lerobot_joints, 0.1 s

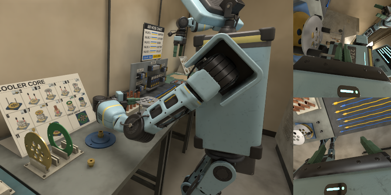R joints 4 128 21 114 129 -86 31, 339 -369 405, 0 0 -100, 0 -100 0, 110. L joints 48 15 -34 66 121 -103 4, 405 45 163, -58 -81 0, 0 0 100, 4. Torso joints 507. Base. Camera -26 836 493, 41 -85 -32, -89 -46 9
{"right_j1.pos": 4.2, "right_j2.pos": 127.8, "right_j3.pos": 21.0, "right_j4.pos": 113.6, "right_j5.pos": 129.2, "right_j6.pos": -85.6, "right_j7.pos": 31.4, "right_grip.pos": 100, "left_j1.pos": 48.4, "left_j2.pos": 14.6, "left_j3.pos": -33.6, "left_j4.pos": 66.2, "left_j5.pos": 121.4, "left_j6.pos": -102.7, "left_j7.pos": 3.9, "left_grip.pos": 3, "t1.pos": 507.0, "forward.pos": 0.0, "left.pos": 0.0, "turn_left.pos": 0.0}

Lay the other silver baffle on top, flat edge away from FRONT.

{"right_j1.pos": 4.1, "right_j2.pos": 127.8, "right_j3.pos": 21.0, "right_j4.pos": 113.6, "right_j5.pos": 129.3, "right_j6.pos": -85.6, "right_j7.pos": 31.4, "right_grip.pos": 100, "left_j1.pos": 48.4, "left_j2.pos": 14.4, "left_j3.pos": -33.6, "left_j4.pos": 65.3, "left_j5.pos": 121.3, "left_j6.pos": -102.9, "left_j7.pos": 3.3, "left_grip.pos": 0, "t1.pos": 507.1, "forward.pos": -0.3, "left.pos": 0.1, "turn_left.pos": 0.0}
